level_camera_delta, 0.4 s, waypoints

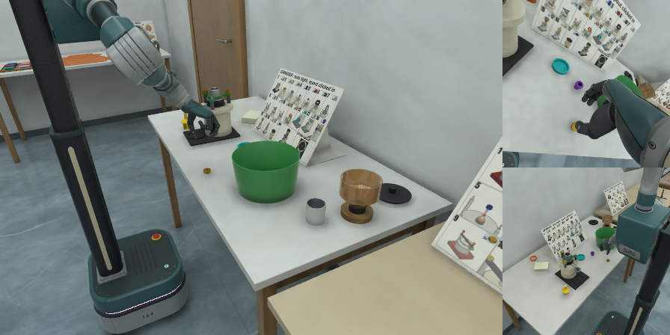R -187 461 1103, 0 100 -2, 98 1 22, 42, tips 15 19 124, 24 75 125, 6 75 125, -10 41 66, -21 39 60. Base. Camera 1333, -2 48 88, 100 4 0

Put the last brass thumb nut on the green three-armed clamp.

R505569451500512500499t500500500i500500500m500500500r500500499l501500499 B500500500
